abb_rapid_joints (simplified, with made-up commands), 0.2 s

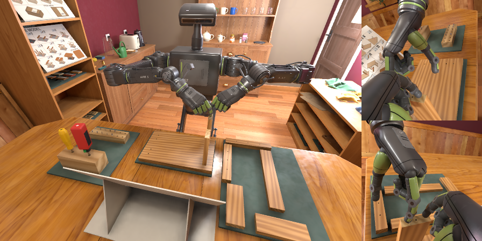R joints 90 27 -82 113 86 -50 43, 368 99 989, -28 32 -91, 60 80 10, 45, tips 15 6 121, 15 89 123, 6 43 74, -10 40 66, -22 39 59. L joints 98 78 -86 131 114 -55 3, 333 166 989, -17 -24 -96, -61 79 -9, 46, tips 15 -5 124, 15 -88 125, 6 -43 74, -10 -40 66, -21 -39 59. Torso joints 349. Base. Camera 1055 164 1397, -81 -20 -56, -24 97 0
T_ROB_R: MoveAbsJ [90.2,26.7,-81.9,113.1,86.2,-49.6,42.9], v10, fine, tool0;
T_ROB_R: g_MoveTo 45.4;
T_ROB_R: Set_thumb [14.7,5.6,121.4];
T_ROB_R: Set_index [15.0,88.6,122.6];
T_ROB_R: Set_middle [6.2,43.2,74.3];
T_ROB_R: Set_ring [-9.9,40.3,65.7];
T_ROB_R: Set_little [-21.6,39.1,59.4];
T_ROB_L: MoveAbsJ [97.8,77.7,-85.9,131.0,113.5,-55.0,2.5], v10, fine, tool0;
T_ROB_L: g_MoveTo 45.8;
T_ROB_L: Set_thumb [14.9,-4.8,124.4];
T_ROB_L: Set_index [14.6,-88.1,125.0];
T_ROB_L: Set_middle [6.2,-43.2,73.9];
T_ROB_L: Set_ring [-9.9,-40.1,66.2];
T_ROB_L: Set_little [-21.4,-39.1,59.4];
Set_torso [349.2];
Set_base [0.0,0.0,0.0];

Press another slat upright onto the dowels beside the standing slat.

T_ROB_R: MoveAbsJ [89.3,27.0,-82.5,113.6,85.0,-49.0,43.2], v50, fine, tool0;
T_ROB_R: g_MoveTo 45.3;
T_ROB_R: Set_thumb [13.9,5.7,121.6];
T_ROB_R: Set_index [14.8,89.0,122.7];
T_ROB_R: Set_middle [6.1,43.2,74.4];
T_ROB_R: Set_ring [-9.9,40.2,65.3];
T_ROB_R: Set_little [-21.4,39.2,59.4];
T_ROB_L: MoveAbsJ [96.3,78.1,-86.5,131.3,113.0,-53.7,1.2], v40, fine, tool0;
T_ROB_L: Set_thumb [14.8,-4.9,124.4];
T_ROB_L: Set_middle [6.2,-43.3,73.6];
T_ROB_L: Set_little [-20.8,-39.2,58.8];
Set_base [-0.1,-0.1,0.0];
